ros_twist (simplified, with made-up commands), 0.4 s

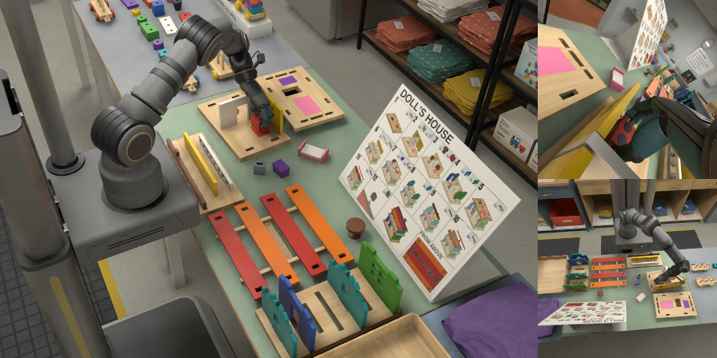R 467 198 58, -1 0 -100, 10 -99 0, 40, tips 12 11 105, 20 64 105, 5 63 105. Base. Camera -93 -981 1103, 32 64 -70, 90 -45 0

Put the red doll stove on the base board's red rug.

twist: {linear: {x: 0.000, y: -0.003, z: -0.014}, angular: {x: -0.01, y: 0.03, z: 0.00}}
gripper: {position: 0.025}
thumb: {thumb_x: 0.000, thumb_y: 0.000, thumb_z: 0.000}
index: {index_x: 0.000, index_y: 0.000, index_z: 0.000}
middle: {middle_x: 0.000, middle_y: 0.000, middle_z: 0.000}
cmd_vel: {linear: {x: 0.000, y: 0.000}, angular: {z: 0.000}}
